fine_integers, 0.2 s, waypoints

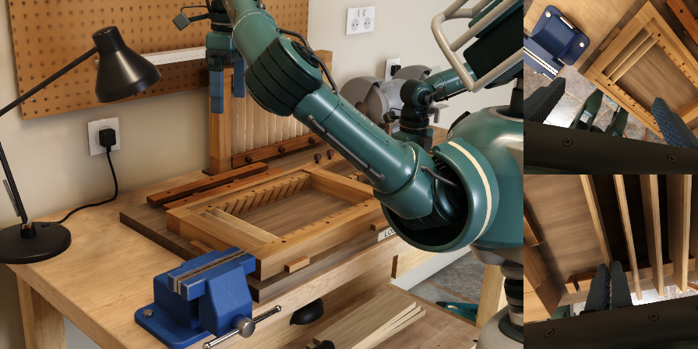R 361 -204 77, 0 0 -100, 0 -100 0, 5. L 420 318 347, 0 0 -100, 50 -87 0, 110. Base. Camera -411 1038 621, 67 -65 -36, -69 -72 2
36105,-20353,7730,31404,31,3,479,42026,31762,34675,-30337,-8091,-60,11000,0,0,0

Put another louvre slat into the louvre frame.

36118,-20242,9880,31402,21,-2,0,42025,31759,34676,-30336,-8090,-61,11000,-5,-22,0
